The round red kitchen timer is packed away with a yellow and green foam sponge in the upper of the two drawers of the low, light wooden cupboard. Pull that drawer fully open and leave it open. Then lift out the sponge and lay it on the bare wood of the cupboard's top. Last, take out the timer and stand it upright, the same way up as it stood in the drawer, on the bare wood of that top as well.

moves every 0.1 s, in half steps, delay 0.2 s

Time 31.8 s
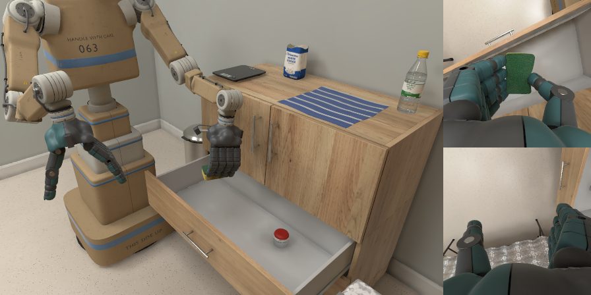C529 R404628436516598486590492544156t500404681i543593684m514593684r486593684l457593684e336598496 L495664511485598490470505595045t500537680i543467684m514467684r486467684l457467684e458592586

R499454503e509450500 L497456504t500497499e504436486
R499458503e509452500 L497458504e503436485
R499458503e509452500 L496454505e504436486
R499456503500500500500e509450500 L497454506t500496499e504434486
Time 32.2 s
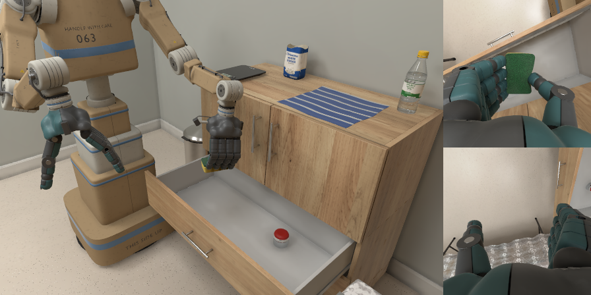C529 R404619436516598486589492544156t500404681i543593684m514593684r486593684l457593684e336589497 L495655511485598490470505595046t500538681i543467684m514467684r486467684l457467684e457582586

R497454504e509450500 L497454506t500495499i500502500m500502500r500502500l500502500e503432485
R497454504e511450499 L496452505e505432484
R499452503e511448499 L497450504e505432484
R499456503e511450499 L498456505500500500500e505430484
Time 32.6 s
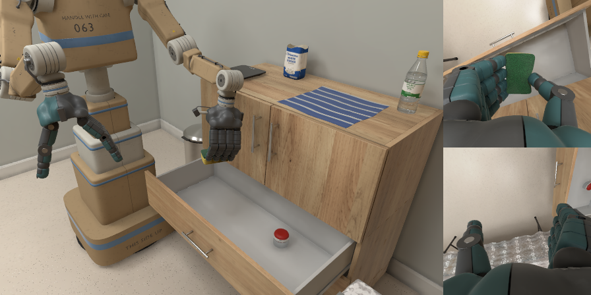C529 R404610436516598486589492544156t500404681i543593684m514593684r486593684l457593684e336579498 L495646511485598491470505595046t500538680i543467684m514467684r486467684l457467684e457571586

R499462503e512452500 L497460506e504430482
R499468503e510456501 L496466505t500496499e504432482
R500474504e511466499 L496474505e504446482
R500482504e510478497 L497482506e506464485
